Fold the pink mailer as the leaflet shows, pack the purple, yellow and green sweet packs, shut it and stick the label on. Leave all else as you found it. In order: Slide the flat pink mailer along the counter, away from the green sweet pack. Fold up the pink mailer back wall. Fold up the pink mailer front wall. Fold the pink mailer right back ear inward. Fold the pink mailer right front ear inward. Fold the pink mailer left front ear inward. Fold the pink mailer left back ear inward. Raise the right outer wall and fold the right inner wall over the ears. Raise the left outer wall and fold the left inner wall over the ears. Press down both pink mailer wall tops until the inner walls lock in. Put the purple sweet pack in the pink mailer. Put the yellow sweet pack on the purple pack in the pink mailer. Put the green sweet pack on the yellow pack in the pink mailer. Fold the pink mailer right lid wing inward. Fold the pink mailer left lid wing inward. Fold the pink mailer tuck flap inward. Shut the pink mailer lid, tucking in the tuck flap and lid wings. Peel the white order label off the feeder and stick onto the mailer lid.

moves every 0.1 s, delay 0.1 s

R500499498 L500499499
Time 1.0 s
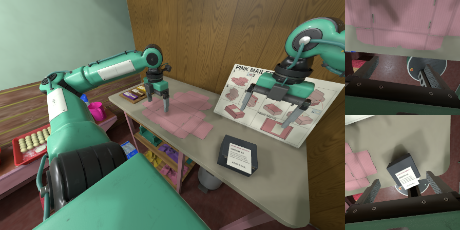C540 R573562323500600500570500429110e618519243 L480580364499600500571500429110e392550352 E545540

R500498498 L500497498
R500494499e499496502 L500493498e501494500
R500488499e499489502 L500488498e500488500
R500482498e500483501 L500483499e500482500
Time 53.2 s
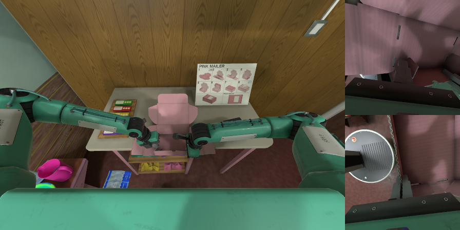C550 R517655313483598502499497600003e618588310 L480656319538593494593463502000e376565316 E500550

L510500483496502500500
L502500494499502500500
L494500508505505499500
L489499518510509499500
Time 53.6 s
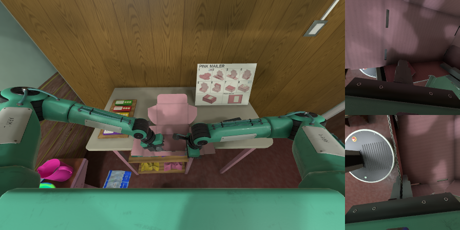C550 R517656313483598502498497600003e618588310 L483656316537592491593463501000e378566318 E500550

R500499499500501500500 L485498520512512500500
L482498516512513500500
L478499506512513500500
R500500499 L474501495512513501500e480494484
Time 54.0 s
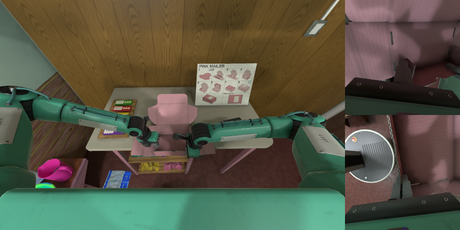C550 R517655313483598502499498600003e618588310 L476656323537593500591463479000e374563315 E500550

L473501491512512501500e479494482
L474499494512512501500e478495480
L477495505510514499500e478497478
L479491516508516498500e479493479
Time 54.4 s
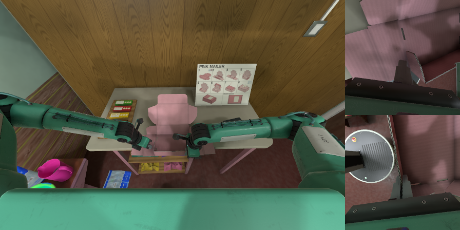C550 R517656313483598502499497600003e618588310 L465657321538592509585469457000e365561307 E500550

L480489523507516497500e482494480
L480489523506516497500e486494483
L480489522506516497500e488494485
L481488523506516496500e490492488
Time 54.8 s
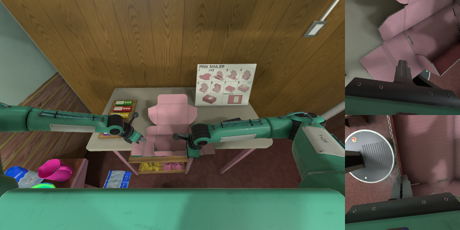C550 R517656313483598502499497600003e618588310 L457653330544589508571471436000e357559298 E500550

L483490525506516496500
L486493528507516496500
L491498533507516496500
L496503537507516496500
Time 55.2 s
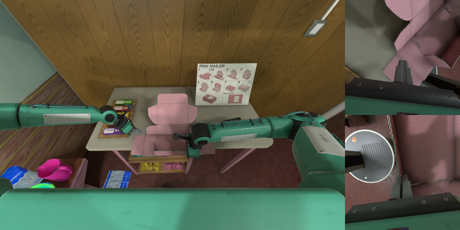C550 R517655313483598502499497600003e618588310 L450649344552585504550474417000e354558294 E500550

L506507538506514497500
L516511534505511497500e522517525
L526514526504507497500e526515528
L529515518503504498500
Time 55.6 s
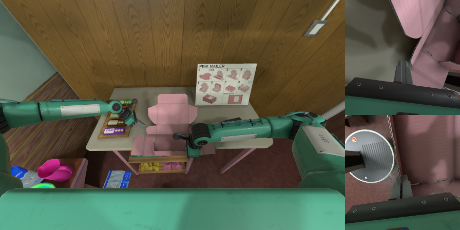C550 R517656313483598502499498600003e618588310 L456654358557582501534477409000e362565303 E500550

L521511509
hold
hold
hold
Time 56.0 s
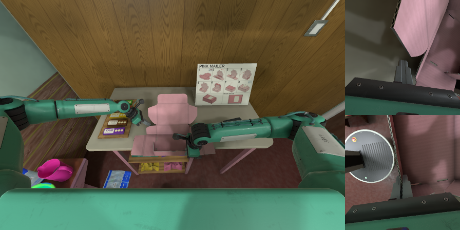C550 R517656313483598502499498600003e618588310 L461656361557582501533478408000e366567307 E500550

hold
hold
L497493487499493500500
L493488474498486501500
L493488468499482501500
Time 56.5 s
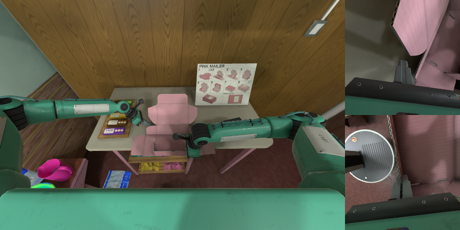C550 R517656313483598502499498600003e618588310 L460655359557582503536478409000e365566306 E500550

L496491470500482502500
L503494474500482502500e491495490
L509495477500482501500e494507492
L514497480500481500500e497516495
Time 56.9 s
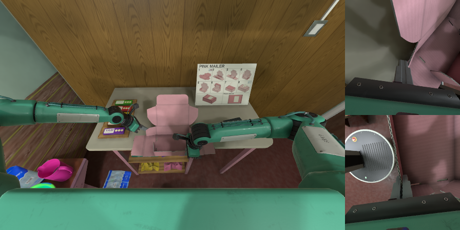C550 R517656313483598502499498600003e618588310 L458652348552584517559479422000e359558300 E500550

L517496484501481500500e501520499
L519498488501481500500
L521498490500481499500
L522500494499482497500
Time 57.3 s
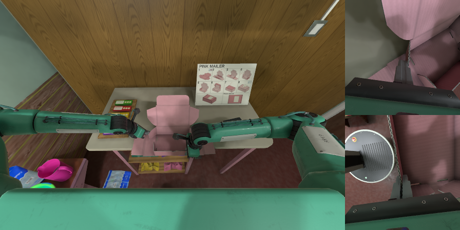C550 R517656313483598502499498600003e618588310 L464651341545584531577480440000e358567299 E500550

L524502497499482496500
L524505501498482495500
L524507505498482494500
L524508509497483493500e523524513
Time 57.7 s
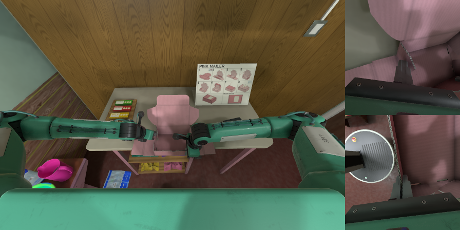C550 R517656313483598502499498600003e618588310 L473651340540582540589475462000e364579302 E500550

L525508510497484493500
L524506511497487493500
L520504510497490494500
L511502506
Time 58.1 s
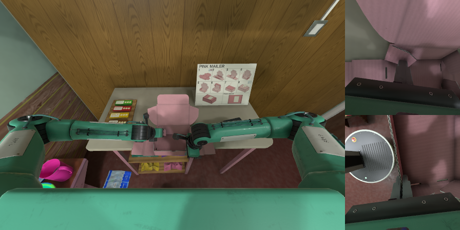C550 R517656313483598502500497600003e618588310 L483655344538581545592465485000e373589307 E500550

L502500501
L486496492502506503500
L473493486504513507500e477477490
L470491484504517508500e475471489
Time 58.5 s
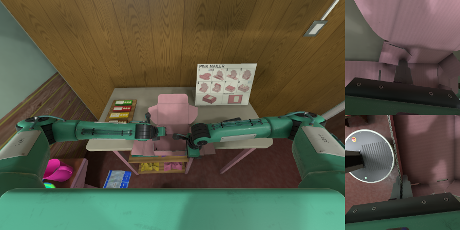C550 R517656313483598502499497600003e618588310 L484655345538580545592464487000e373590307 E500550

L476490487504517508500e479473491
L478491491503518507500e481472491
L478493495502518506500e482471491
L476496499501518505500e484470491
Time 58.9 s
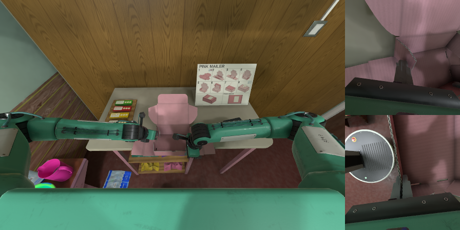C550 R517656313483598502499497600003e618588310 L473652340540582541589475462000e364579302 E500550

L478497502501518503500
L486498502500511501500
hold
L500499499500501501500
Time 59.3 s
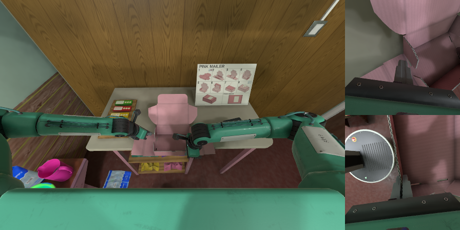C550 R517656313483598502499498600003e618588310 L465650340545583532579479442000e358568299 E500550

hold
L501499499500500500500
L500499498499499500540
L499495493497493502500
